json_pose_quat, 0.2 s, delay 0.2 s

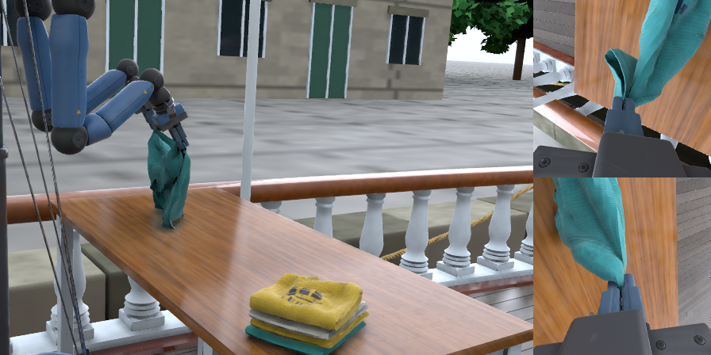R 445 -149 295, 48 -1 -87, 87 -2 49, 7. L 492 187 307, 46 -1 -89, -89 1 -46, 2. Base. Camera -458 -2015 612, 54 82 -20, 84 -54 6
{"right": {"position": [0.445, -0.149, 0.295], "rotation": [0.180, 0.692, 0.677, 0.174], "gripper": 0.007}, "left": {"position": [0.492, 0.187, 0.307], "rotation": [0.166, -0.681, 0.692, -0.171], "gripper": 0.002}, "base": [0.000, 0.000, 0.000]}

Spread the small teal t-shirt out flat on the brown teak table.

{"right": {"position": [0.461, -0.167, 0.352], "rotation": [0.217, 0.677, 0.670, 0.213]}, "left": {"position": [0.484, 0.182, 0.358], "rotation": [0.214, -0.667, 0.681, -0.214], "gripper": 0.000}}
